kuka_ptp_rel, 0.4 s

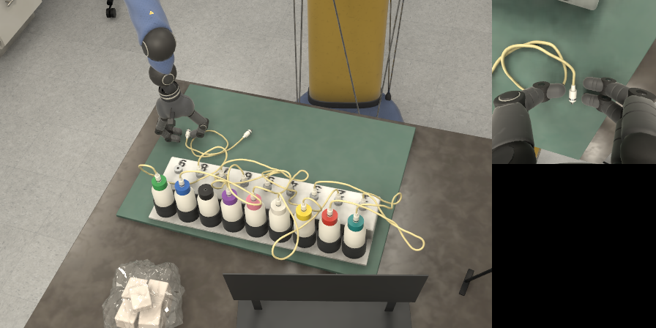R joints 104 56 -126 93 -62 10 -144, 766 -488 24, 0 10 -99, 0 -99 -10, 27, tips 0 -25 159, 15 24 160, -15 24 160. Torso joints 785. Base. Camera 2120 -38 1548, -63 -13 -77, -10 99 -8

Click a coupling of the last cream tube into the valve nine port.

PTP_REL {A1 -0.92, A2 -0.15, A3 -0.03, A4 -0.35, A5 0.75, A6 -0.34, A7 -0.11}
GRIP(15.0)
SET_thumb({thumb_x 0.0, thumb_y 6.0, thumb_z 0.0})
SET_index({index_x 0.0, index_y -6.9, index_z 0.1})
SET_middle({middle_x 0.0, middle_y -7.0, middle_z 0.2})
